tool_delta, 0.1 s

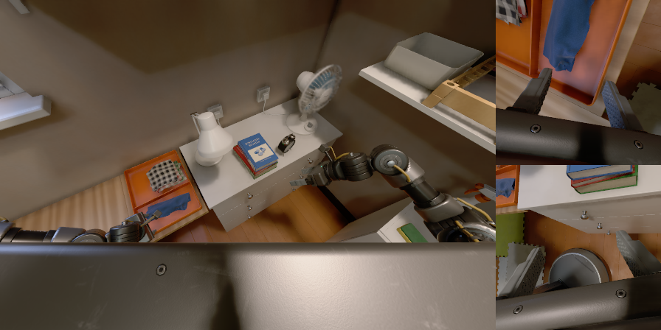R 209 596 314, -60 76 23, 65 30 69, 90. L -417 724 157, -22 90 38, 45 44 -77, 64. Base. Head 0 58. Camera 845, 0 85 53, 100 0 0

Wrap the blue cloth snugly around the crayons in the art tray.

R500499500 L456495475494500500531 B500500500
